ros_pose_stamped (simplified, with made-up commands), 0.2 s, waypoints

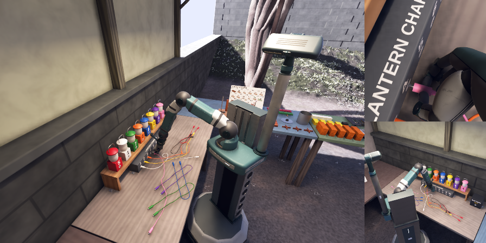R 361 -471 781, 69 -2 -72, -67 -40 -62, 0, tips 17 35 106, 21 57 107, 6 45 62. Base. Camera 815 560 1752, -51 -70 -51, -82 58 2
pose: {position: {x: 0.3613, y: -0.4707, z: 0.7806}, orientation: {x: -0.775, y: 0.511, z: -0.316, w: 0.194}}
gripper: {position: 0.0005}
thumb: {thumb_x: 0.0172, thumb_y: 0.0355, thumb_z: 0.1057}
index: {index_x: 0.0210, index_y: 0.0569, index_z: 0.1070}
middle: {middle_x: 0.0065, middle_y: 0.0450, middle_z: 0.0625}
base: {forward: 0.0000, left: 0.0000, turn_left: 0.000}

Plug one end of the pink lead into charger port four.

pose: {position: {x: 0.3624, y: -0.4724, z: 0.7806}, orientation: {x: -0.778, y: 0.506, z: -0.319, w: 0.192}}
gripper: {position: 0.0006}
thumb: {thumb_x: 0.0201, thumb_y: 0.0462, thumb_z: 0.0999}
index: {index_x: 0.0210, index_y: 0.0470, index_z: 0.1013}
middle: {middle_x: 0.0065, middle_y: 0.0451, middle_z: 0.0624}
base: {forward: 0.0003, left: 0.0000, turn_left: 0.001}
